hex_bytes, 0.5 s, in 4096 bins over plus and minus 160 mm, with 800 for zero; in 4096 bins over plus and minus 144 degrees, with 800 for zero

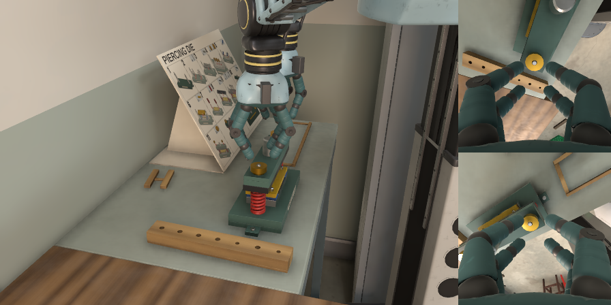R 103 293 875, -1 100 -1, 73 1 68, 26, tips 18 -21 131, 19 21 131, -19 21 131, -19 -21 131. L 52 293 692, 0 100 1, 100 0 7, 26, tips 19 21 131, 19 -21 131, -19 -21 131, -19 21 131. Base. Camera 1273, 0 40 92, 100 1 0

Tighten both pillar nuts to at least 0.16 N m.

945A3A669800800800C5080080080080080080080080080080080080058688066D8027FB800C36800800800800800800800800800800800800800800800
